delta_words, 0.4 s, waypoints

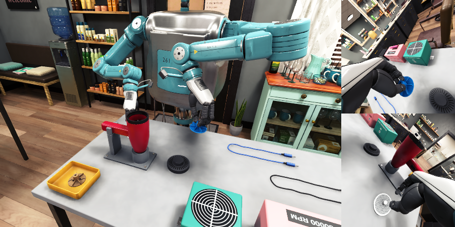R -166 440 716, 0 100 0, -7 0 -100, 12, tips 15 28 124, 15 66 125, 6 44 74. L 98 312 518, 0 100 -1, -61 1 79, 6, tips 16 -37 124, 25 -58 125, 7 -58 125. Base. Camera 518, 1 48 88, 100 -1 0

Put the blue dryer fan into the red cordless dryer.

R down 18 away 1 tipaway 0 open 1t500500500i500500500m500500500 L left 157 up 44 away 28 cw 27 close 6t502478491i497511496m499512494 B500500500
